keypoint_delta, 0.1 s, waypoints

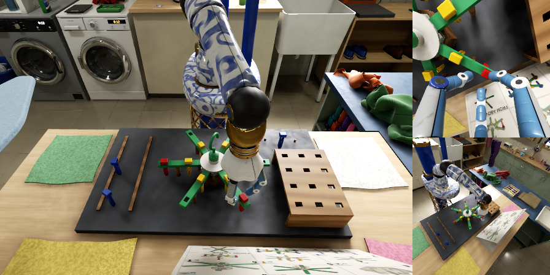R 75 497 332, 2 100 0, 49 -1 -87, 33, tips 0 -26 146, 21 12 147, -21 12 147. Base. Camera 614, -1 69 73, 100 1 0

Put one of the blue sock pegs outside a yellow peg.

R454488503499499504502499495t500502500i500500500m500500500 B500500500
